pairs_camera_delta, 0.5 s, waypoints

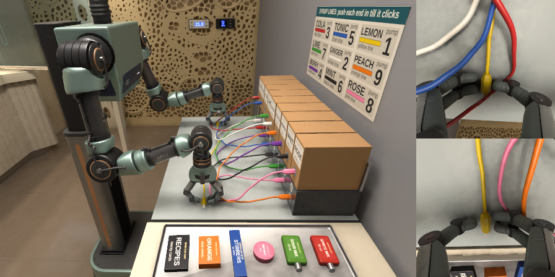R -14 218 837, 3 92 38, 100 -3 -1, 25, tips 0 -22 130, 12 20 131, -12 21 131. L 56 -76 1377, 3 83 56, -100 3 2, 24, tips 0 20 128, 12 -21 131, -12 -21 130. Base. Camera 592, -3 -88 -47

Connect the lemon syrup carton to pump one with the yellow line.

R: position x=+1 y=+0 z=+0 grip=-15 thumb thumb_x=+0 thumb_y=+8 thumb_z=+0 index index_x=+0 index_y=-8 index_z=+0 middle middle_x=+0 middle_y=-9 middle_z=+0 | L: position x=+0 y=+1 z=+0 rotation rx=-0.1 ry=+0.0 rz=+0.0 grip=-11 thumb thumb_x=+0 thumb_y=-5 thumb_z=+1 index index_x=+0 index_y=+8 index_z=+0 middle middle_x=+0 middle_y=+8 middle_z=+0 | base forward=+0 left=+0 turn_left=+0.0
